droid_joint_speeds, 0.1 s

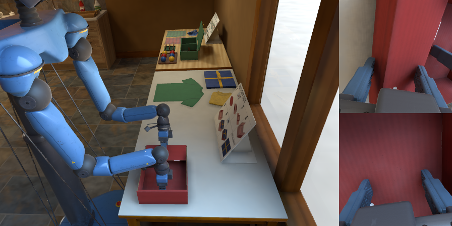R joints -13 6 89 0 -95 13, 467 -126 15, 1 0 -100, 0 -100 0, 80. L joints -9 5 98 24 -98 14, 460 62 77, 0 -41 -91, 0 -91 41, 66. Torso joints 718. Base. Camera 591 -883 974, -8 82 -56, 100 5 -6

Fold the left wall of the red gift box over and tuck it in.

[0.00, 0.00, 0.00, 0.00, 0.00, 0.00, 0.14, -0.08, -0.01, -0.04, -0.18, 0.05, 0.02, 0.33, 0.000, 0.000, 0.000, 0.00]
